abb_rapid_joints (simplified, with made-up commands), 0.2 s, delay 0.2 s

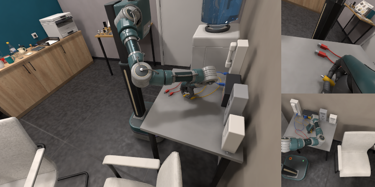R joints 38 49 -52 83 91 -102 -108, 405 -254 19, -10 -11 -99, -73 68 0, 1, tips 20 35 106, 19 56 108, 6 45 63, -10 43 56, -22 42 51. Torso joints 749. Base. Camera 473 -906 624, -38 67 -64, 92 36 -17
MoveAbsJ [38.2,48.6,-52.3,82.8,90.8,-101.6,-108.0], v10, fine, tool0;
g_MoveTo 0.6;
Set_thumb [19.8,34.9,105.8];
Set_index [18.5,55.8,107.6];
Set_middle [6.5,45.3,62.5];
Set_ring [-10.4,43.1,55.9];
Set_little [-22.2,42.2,50.8];
Set_torso [748.9];
Set_base [0.0,0.0,0.0];

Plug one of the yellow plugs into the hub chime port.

MoveAbsJ [32.2,54.4,-45.0,90.2,95.5,-89.5,-86.8], v150, fine, tool0;
g_MoveTo 0.4;
Set_thumb [21.3,45.8,100.5];
Set_index [20.5,45.9,101.7];
Set_middle [6.5,45.4,62.6];
Set_ring [-10.6,43.3,55.8];
Set_little [-21.8,42.3,50.8];
Set_base [-0.1,0.0,0.0];
